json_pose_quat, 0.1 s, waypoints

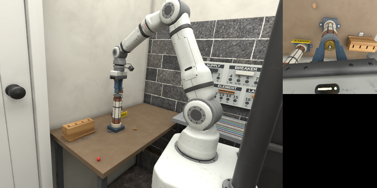R 549 -149 254, 0 0 -100, 1 100 0, 26. Base. Camera 42 585 450, 42 -88 -23, -89 -45 9
{"arm": {"position": [0.549, -0.149, 0.254], "rotation": [0.001, -0.003, -1.000, -0.001], "gripper": 0.026}, "base": [0.000, 0.000, 0.000]}

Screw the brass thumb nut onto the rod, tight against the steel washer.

{"arm": {"position": [0.551, -0.150, 0.255], "rotation": [0.002, -0.440, -0.898, -0.002], "gripper": 0.024}}
